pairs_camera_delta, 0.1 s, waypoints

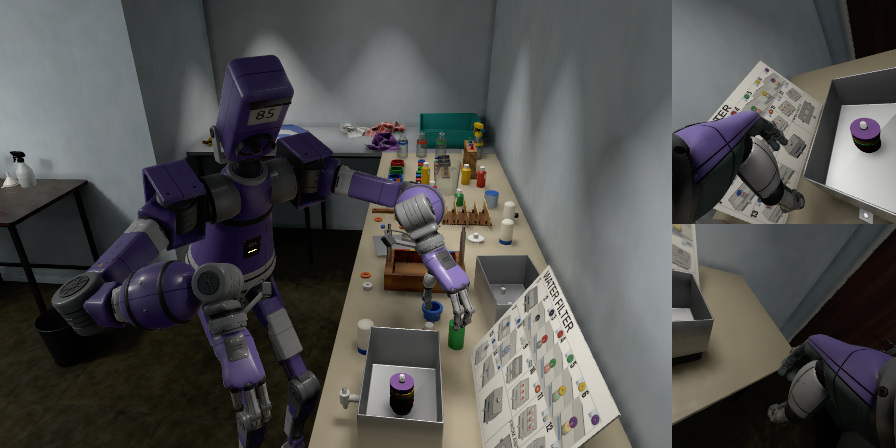R -140 313 811, 5 90 43, 39 38 -84, 44, tips 15 17 125, 24 76 126, 6 77 125, -10 40 66. L 228 190 998, 4 90 43, -60 -32 74, 71, tips 15 -4 124, 24 -89 125, 6 -90 125, -10 -40 65. Base. Camera 818, -4 -90 -43

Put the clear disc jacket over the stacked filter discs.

R: position x=+0 y=+0 z=+0 rotation rx=+0.0 ry=-0.3 rz=-0.2 grip=-1 thumb thumb_x=+0 thumb_y=+0 thumb_z=+0 index index_x=+0 index_y=+0 index_z=+0 middle middle_x=+0 middle_y=+0 middle_z=+0 ring ring_x=+0 ring_y=+0 ring_z=+0 | L: position x=+85 y=-53 z=+77 rotation rx=+0.0 ry=-12.9 rz=-6.1 grip=-1 thumb thumb_x=+0 thumb_y=+0 thumb_z=+0 index index_x=+0 index_y=-1 index_z=+0 middle middle_x=+0 middle_y=+0 middle_z=+0 ring ring_x=+0 ring_y=+0 ring_z=+0 | base forward=+0 left=+0 turn_left=+0.0
